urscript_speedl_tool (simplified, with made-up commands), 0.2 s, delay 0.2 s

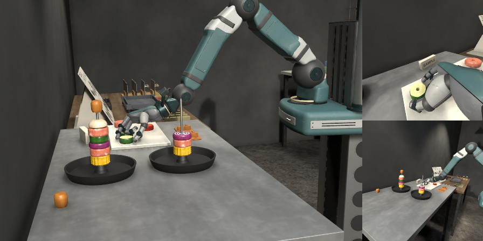R -183 322 1252, -41 64 -65, -85 0 53, 37, tips 16 11 125, 15 83 125, 6 43 74. Base. Camera 1200, -1 21 98, 100 3 0

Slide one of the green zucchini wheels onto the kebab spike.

speedl(in_tool([0.000, 0.000, 0.000, 0.00, 0.00, 0.00]), a=5)
rq_move(184)
set_thumb([0.000, 0.010, 0.000])
set_index([0.000, -0.017, 0.000])
set_middle([0.000, 0.000, 0.000])
set_base([0.000, 0.000, 0.00])
